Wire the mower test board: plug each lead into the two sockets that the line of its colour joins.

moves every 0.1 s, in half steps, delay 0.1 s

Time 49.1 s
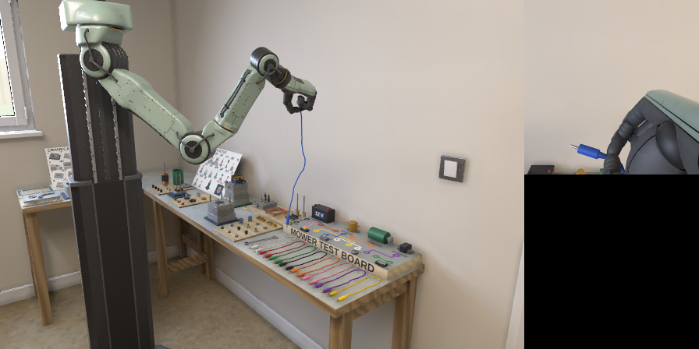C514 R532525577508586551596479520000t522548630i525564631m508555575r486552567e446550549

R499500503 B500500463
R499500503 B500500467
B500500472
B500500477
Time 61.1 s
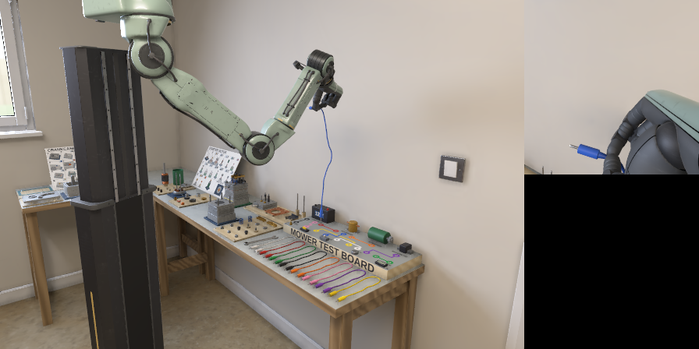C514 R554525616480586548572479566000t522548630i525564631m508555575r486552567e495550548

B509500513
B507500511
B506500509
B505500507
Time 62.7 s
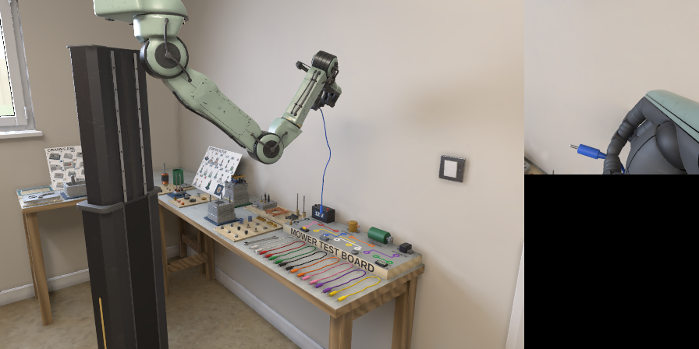C514 R554525626476586546565479573000t522548630i525564631m508555575r486552567e502550552

B510500515
B510500515
B510500514
B509500514
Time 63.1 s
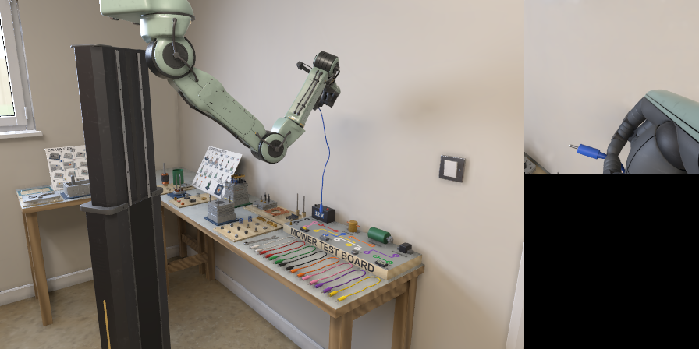C514 R553525631474586545561479576000t522548630i525564631m508555575r486552567e505550555

B508500513
B508500511
B507500509
B505500507
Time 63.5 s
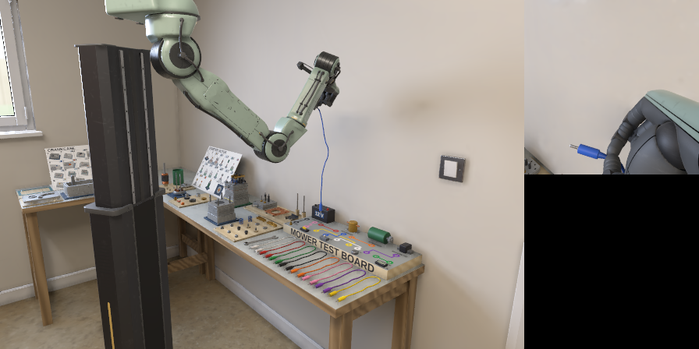C514 R553525634472586544559479578000t522548630i525564631m508555575r486552567e507550557

B503500505
B502500503
hold
B501500501
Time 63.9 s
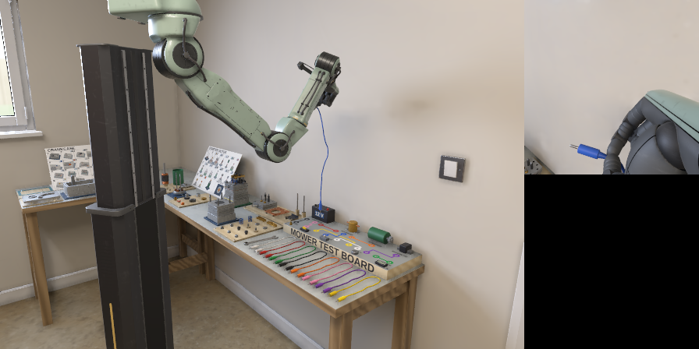C514 R552525636472586543558479579000t522548630i525564631m508555575r486552567e508550557

B503500503
B504500506
B505500508
B507500510
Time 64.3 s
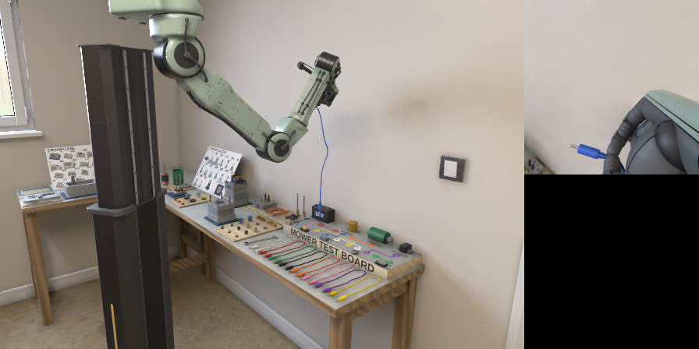C514 R552525637471586543556479580000t522548630i525564631m508555575r486552567e509550558

B508500511
B508500513
B509500514
B510500515
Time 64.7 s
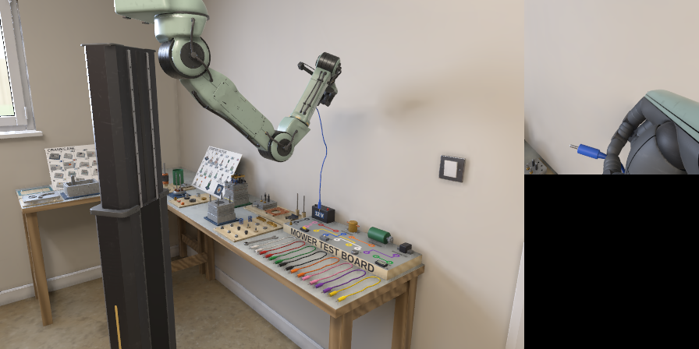C514 R551525641469586542553479582000t522548630i525564631m508555575r486552567e511550560

B510500515
B510500515
B510500514
B509500514
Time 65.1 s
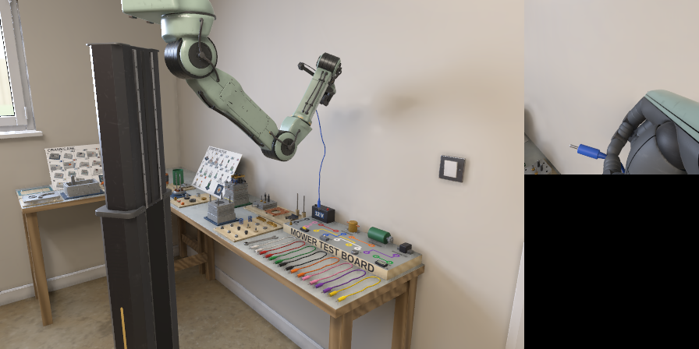C514 R550525645467586540550479584000t522548630i525564631m508555575r486552567e514550563

B508500513
B508500511
B507500509
B505500507
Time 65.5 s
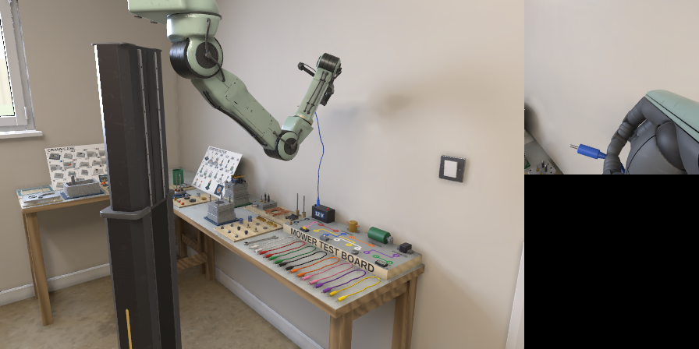C514 R549525649466586539547479586000t522548630i525564631m508555575r486552567e516550565

B504500505
B503500503
hold
B501500502
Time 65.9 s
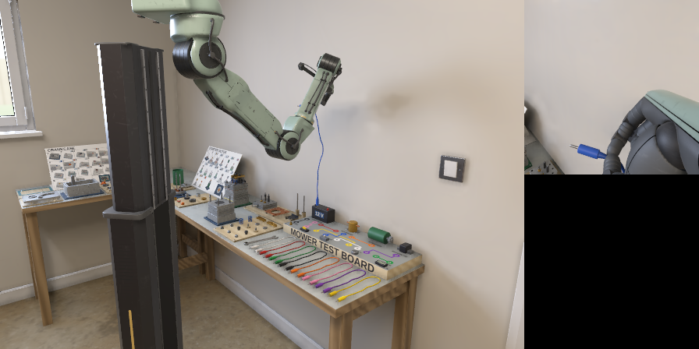C514 R549525650466586539546479587000t522548630i525564631m508555575r486552567e516550566

B502500503
B503500505
B505500508
B507500510
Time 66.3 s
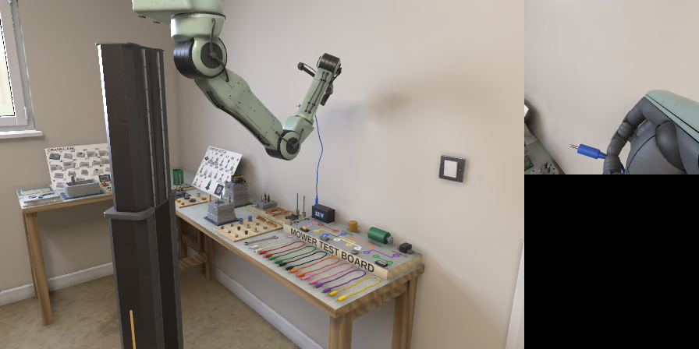C514 R548524651465586538544479587000t522548630i525564631m508555575r486552567e517550567

B508500512
B509500513
B509500514
B510500515
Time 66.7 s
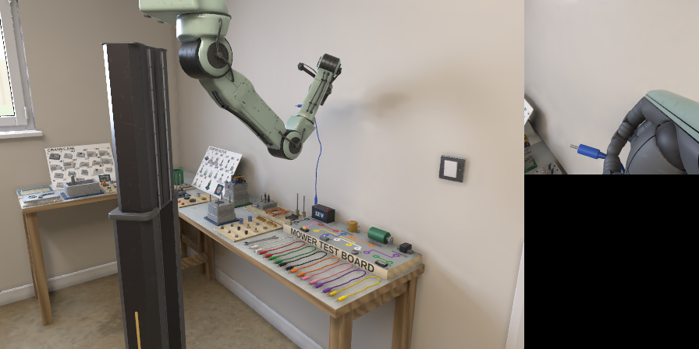C514 R547525655464586537541479589000t522548630i525564631m508555575r486552567e519550570

B510500515
B510500515
B510500514
B509500513
